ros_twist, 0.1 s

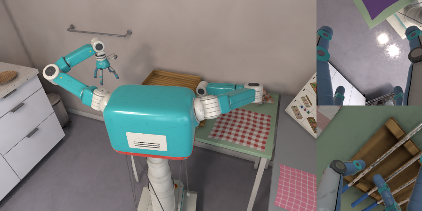R 349 -232 34, 0 -1 -100, 22 98 -1, 21, tips 0 -17 123, 96 0 108, 0 17 123, -96 0 108. L 310 357 329, 0 0 -100, 0 -100 0, 126, tips 0 73 123, 73 0 123, 0 -73 123, -73 0 123. Base. Camera -859 -282 1095, 75 21 -62, 20 -98 -9

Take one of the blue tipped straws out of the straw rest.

right_twist: {linear: {x: -0.006, y: -0.002, z: -0.027}, angular: {x: 0.00, y: 0.00, z: 0.00}}
right_gripper: {position: 0.021}
right_thumb: {thumb_x: 0.000, thumb_y: 0.000, thumb_z: 0.000}
right_index: {index_x: 0.000, index_y: 0.000, index_z: 0.000}
right_middle: {middle_x: 0.000, middle_y: 0.000, middle_z: 0.000}
right_ring: {ring_x: 0.000, ring_y: 0.000, ring_z: 0.000}
left_twist: {linear: {x: 0.000, y: 0.000, z: 0.000}, angular: {x: 0.00, y: 0.00, z: 0.00}}
left_gripper: {position: 0.126}
left_thumb: {thumb_x: 0.000, thumb_y: 0.000, thumb_z: 0.000}
left_index: {index_x: 0.000, index_y: 0.000, index_z: 0.000}
left_middle: {middle_x: 0.000, middle_y: 0.000, middle_z: 0.000}
left_ring: {ring_x: 0.000, ring_y: 0.000, ring_z: 0.000}
cmd_vel: {linear: {x: 0.000, y: 0.000}, angular: {z: 0.00}}
